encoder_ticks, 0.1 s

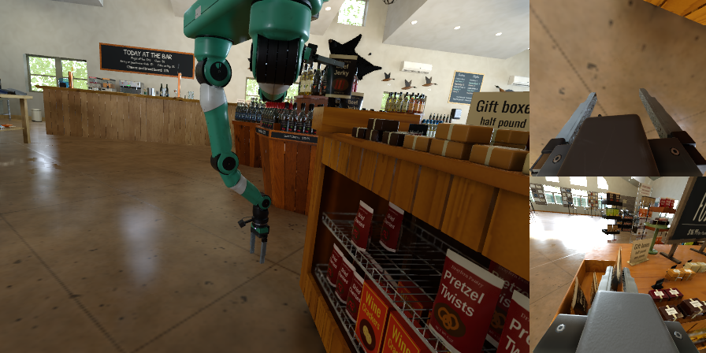R joints -60 77 63 94 100 -140, 440 82 1088, 82 -54 -19, -55 -83 0, 17. L joints 0 5 50 0 -54 0, 228 200 302, 0 0 -100, 0 -100 0, 80. Torso joints 13. Base. Camera -336 -758 896, 50 84 -22, 87 -49 9
1369,2925,2767,3123,3189,460,17,2048,2101,2612,2048,1431,2048,80,13,0,0,2048

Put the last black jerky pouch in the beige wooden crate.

1412,2861,2809,3155,3163,480,15,2049,2098,2615,2048,1430,2047,80,13,0,0,2048
